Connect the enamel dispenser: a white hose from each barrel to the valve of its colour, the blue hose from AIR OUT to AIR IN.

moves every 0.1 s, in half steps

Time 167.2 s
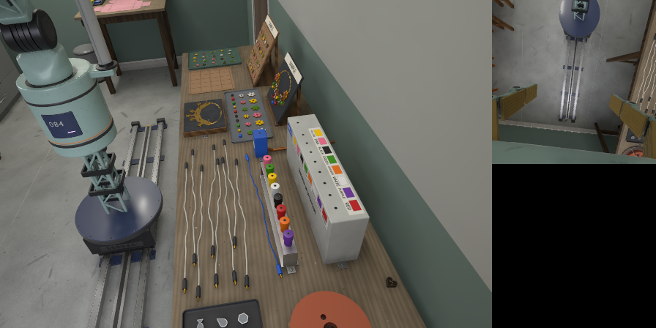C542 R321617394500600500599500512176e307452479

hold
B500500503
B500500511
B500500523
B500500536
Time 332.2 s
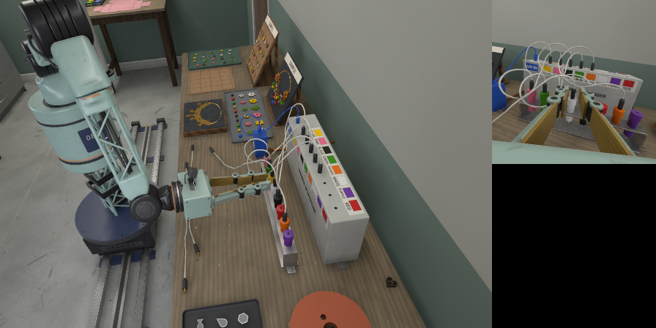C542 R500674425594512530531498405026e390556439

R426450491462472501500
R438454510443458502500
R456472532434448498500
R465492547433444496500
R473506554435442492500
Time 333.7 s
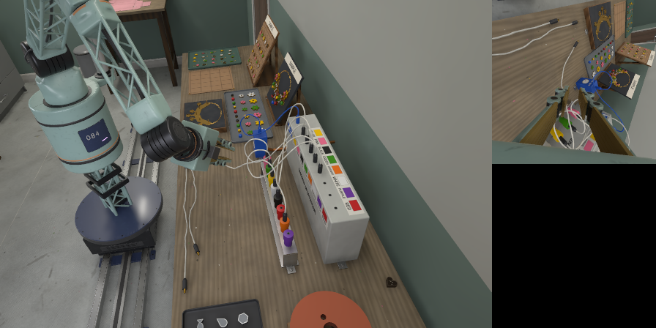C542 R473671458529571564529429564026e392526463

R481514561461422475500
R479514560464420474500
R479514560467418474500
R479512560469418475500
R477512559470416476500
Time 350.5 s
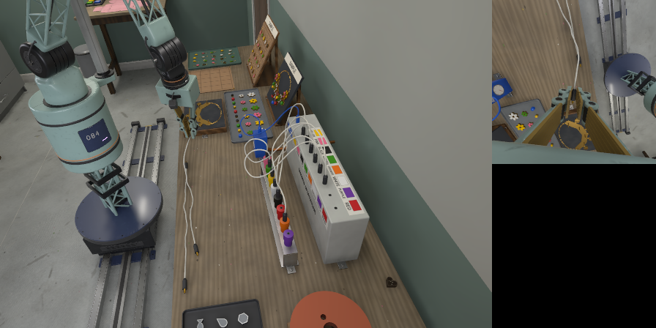C542 R437680503500598519406494532011e390492514

R542464416519590511500
R546480409522592510500
R546488409522592510500
R547492407524592510500
R546492409526590511500
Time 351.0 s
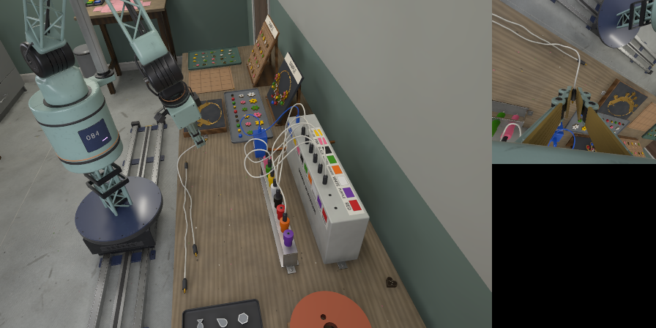C542 R448675480511593535461472588011e386497494

R545492408528590512500
R546492409531588511500
R546492406533586510500
R546492406536586510500
R546492406541584510500
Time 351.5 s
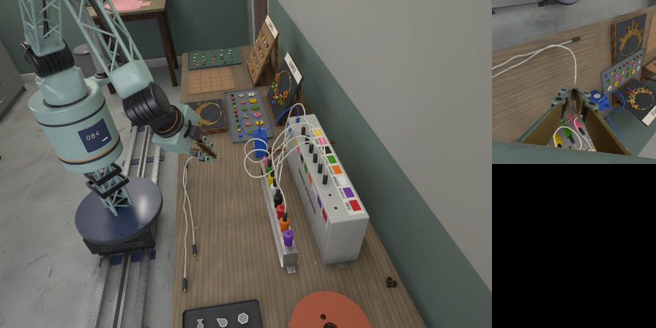C542 R460672457531584545534446577011e383508474

R545492408543582509500
R546492406546580508500
R546492406549578508500
R546492406552576507500
R546494406555574505500
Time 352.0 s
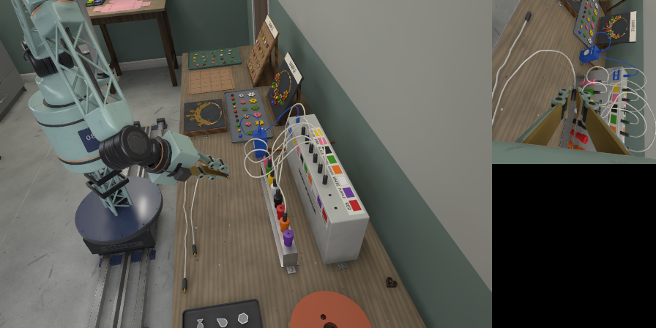C542 R471670433555568549574433510011e379522455

R547494405559570502500
R548494403560568500500
R549494404563564500500
R548492406567562497500
R549494401570558495500
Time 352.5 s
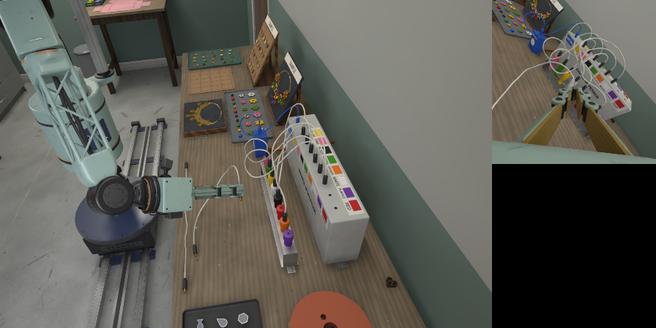C542 R484667409579544544561453437011e376539439

R550494402571552490500
R553496401569546489500
R557498406564540486500
R568506419549532487500
R577516436537524489500
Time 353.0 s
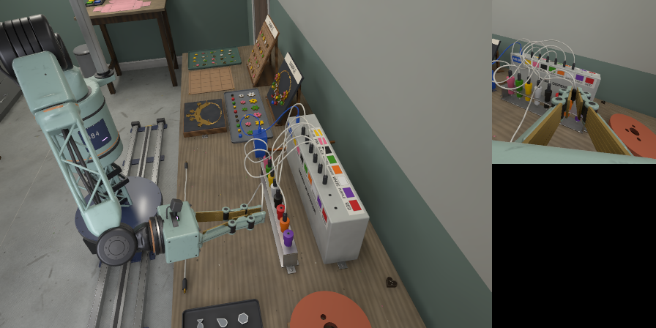C542 R499667385592518534536494407011e378564427

R577524459521516492500
R569526480510510494500
R555524497
R541520505
R523514504
